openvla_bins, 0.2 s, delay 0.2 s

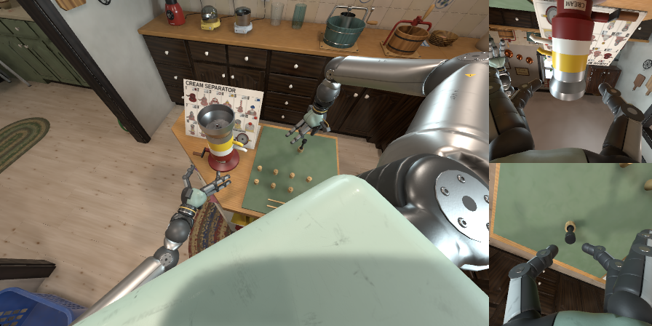R 309 -139 798, 0 54 84, -94 29 -18, 37, tips 0 -29 145, 23 100 131, 0 26 146, -23 101 130. L -159 34 656, 25 -82 52, -97 -21 14, 93, tips 0 56 145, 23 -102 129, 0 -54 146, -23 -103 129. Base. Head -29 57. Camera 740, 0 -54 -84

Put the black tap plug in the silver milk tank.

127 137 142 128 128 128 76 128 128 128 128 128 128 128 128 128 128 128 128 128 128 128 128 128 128 186 128 128 128 128 128 128 128 128 128 128 128 128 128 128 128 128 128
